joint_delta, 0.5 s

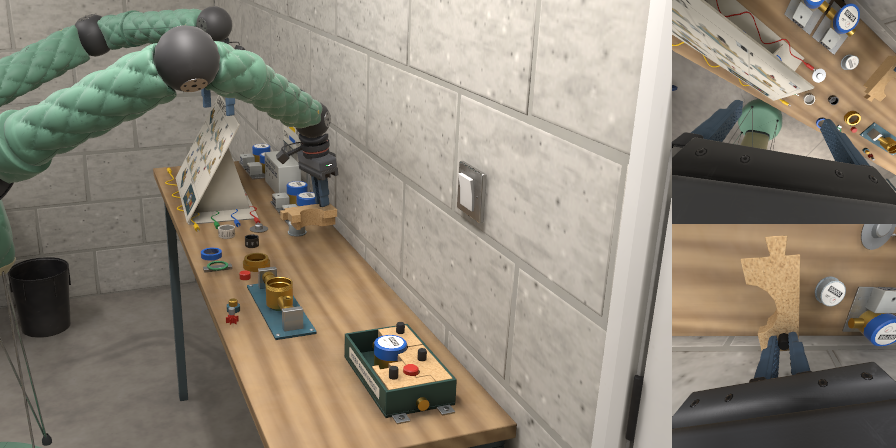R joints -45 134 29 98 113 -57 36, 825 -432 116, 13 -1 -99, 8 100 0, 15. L joints 109 16 -87 93 -72 97 -101, 715 -130 310, 0 0 -100, 0 -100 0, 110. Torso joints 593. Camera -301 -1971 764, 57 75 -35, 80 -60 0

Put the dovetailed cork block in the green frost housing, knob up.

R589390475558467440334485 L500499500498500500499500
